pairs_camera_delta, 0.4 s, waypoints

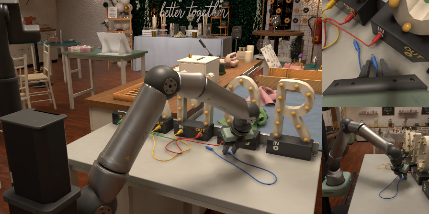R 267 170 1254, -13 68 72, 96 -9 26, 29. Base. Camera 1353, -1 -96 -30

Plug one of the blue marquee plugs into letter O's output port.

position x=+0 y=-3 z=-1 rotation rx=+0.0 ry=+0.3 rz=+0.4 grip=-29 | base forward=+0 left=+0 turn_left=+0.0
